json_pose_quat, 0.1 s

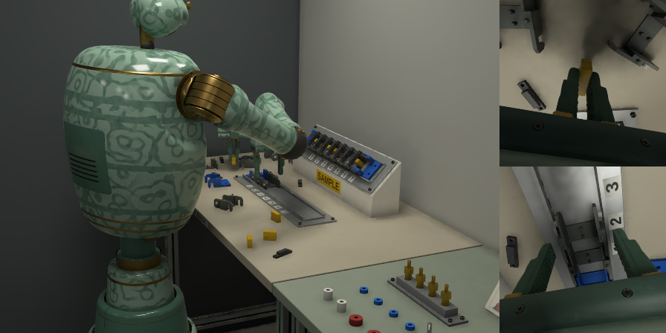R 496 -35 61, 0 1 -100, -92 40 0, 69. L 571 200 48, -1 1 -100, 75 -66 -1, 11. Base. Camera -1149 -1551 727, 69 67 -28, 70 -72 0
{"right": {"position": [0.496, -0.035, 0.061], "rotation": [0.003, -0.548, 0.837, 0.004], "gripper": 0.069}, "left": {"position": [0.571, 0.200, 0.048], "rotation": [0.006, -0.910, -0.414, 0.000], "gripper": 0.011}, "base": [0.000, 0.000, 0.000]}

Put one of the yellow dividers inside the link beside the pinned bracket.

{"right": {"position": [0.480, -0.037, 0.074], "rotation": [0.003, -0.566, 0.825, 0.004]}, "left": {"position": [0.566, 0.185, 0.077], "rotation": [0.006, -0.905, -0.426, 0.001], "gripper": 0.000}}
